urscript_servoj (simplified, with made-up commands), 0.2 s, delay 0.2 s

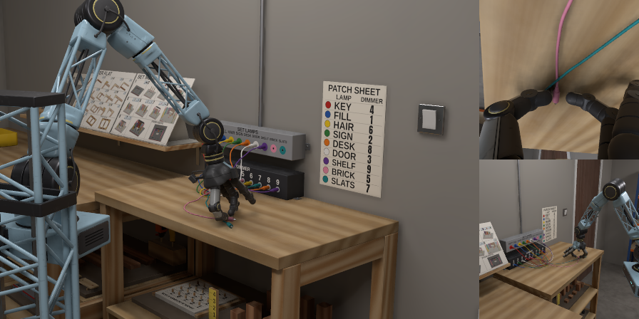R joints -6 27 -42 124 18 26 -44, 523 -322 12, 5 -23 -97, 100 -6 6, 23, tips 0 -24 158, 30 124 158, 0 22 160, -30 125 156. Torso joints 409. Base. Camera -1297 -1089 573, 91 37 -19, 38 -93 1
servoj([-0.1027, 0.4774, -0.7383, 2.1696, 0.3224, 0.4569, -0.7663])
rq_move(217)
set_thumb([0.000, -0.024, 0.158])
set_index([0.030, 0.124, 0.158])
set_middle([0.000, 0.022, 0.160])
set_ring([-0.030, 0.125, 0.156])
set_torso([0.409])
set_base([0.000, 0.000, 0.0000])

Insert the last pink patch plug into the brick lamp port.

servoj([-0.0455, 0.4791, -0.6638, 2.1472, 0.3232, 0.4376, -0.8631])
set_index([0.030, 0.126, 0.156])
set_base([0.000, 0.000, -0.0002])
